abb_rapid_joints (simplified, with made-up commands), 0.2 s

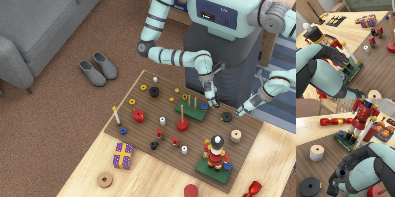R joints 51 15 -69 114 45 -93 113, 347 120 142, -11 37 -92, 95 30 0, 18, tips 13 23 104, 20 54 105, 5 54 106. L joints 11 82 -5 131 98 -65 48, 395 259 261, -9 -24 -97, -94 34 0, 60, tips 13 -3 105, 20 -75 106, 6 -76 105. Torso joints 293. Base. Camera 1243 452 1755, -41 -32 -85, -50 86 -9
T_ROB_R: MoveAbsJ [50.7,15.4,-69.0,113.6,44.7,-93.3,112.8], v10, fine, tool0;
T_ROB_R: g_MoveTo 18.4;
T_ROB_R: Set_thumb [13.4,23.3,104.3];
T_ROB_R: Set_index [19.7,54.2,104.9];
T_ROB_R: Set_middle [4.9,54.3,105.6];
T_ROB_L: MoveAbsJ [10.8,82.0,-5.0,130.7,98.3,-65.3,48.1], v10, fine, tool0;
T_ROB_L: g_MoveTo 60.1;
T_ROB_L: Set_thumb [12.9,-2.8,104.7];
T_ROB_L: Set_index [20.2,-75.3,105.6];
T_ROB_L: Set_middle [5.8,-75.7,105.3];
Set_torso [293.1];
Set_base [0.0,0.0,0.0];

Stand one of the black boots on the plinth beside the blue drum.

T_ROB_R: MoveAbsJ [45.9,18.2,-63.2,123.8,48.9,-113.4,127.3], v300, fine, tool0;
T_ROB_R: g_MoveTo 3.9;
T_ROB_R: Set_thumb [13.4,34.1,101.4];
T_ROB_R: Set_index [18.9,50.9,104.7];
T_ROB_R: Set_middle [4.7,47.6,103.3];
T_ROB_L: MoveAbsJ [10.8,82.0,-5.0,130.6,98.3,-65.3,48.1], v10, fine, tool0;
T_ROB_L: g_MoveTo 60.2;
T_ROB_L: Set_thumb [13.0,-2.8,104.7];
T_ROB_L: Set_index [20.2,-75.5,105.6];
T_ROB_L: Set_middle [5.8,-76.5,105.2];
Set_base [0.1,0.2,0.0];
